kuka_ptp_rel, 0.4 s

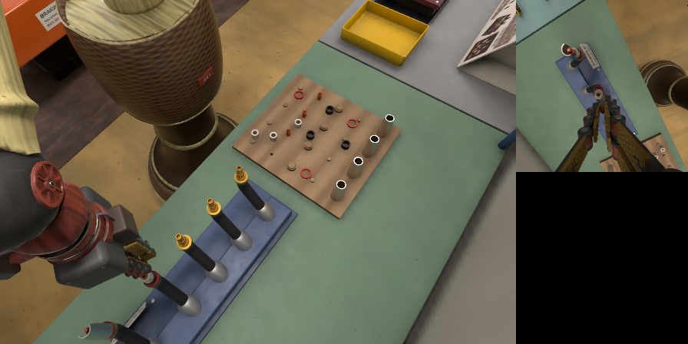R joints 45 26 23 76 0 56 -105, 502 -462 224, -1 1 -100, -87 50 1, 7. Torso joints 266. Camera 719 -423 711, -29 33 -90, 82 58 -5

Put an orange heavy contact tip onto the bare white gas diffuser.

PTP_REL {A1 0.66, A2 1.57, A3 -0.01, A4 -1.27, A5 -0.04, A6 -0.35, A7 -0.63}
GRIP(0.3)
